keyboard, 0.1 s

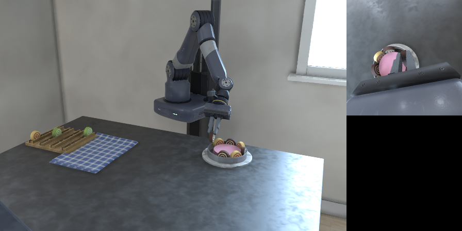R 169 525 1318, -27 71 -65, -92 0 38, 14. Base. Camera 1376, 0 33 94, 100 -1 0

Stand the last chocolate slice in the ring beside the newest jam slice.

> a1 f7 x1
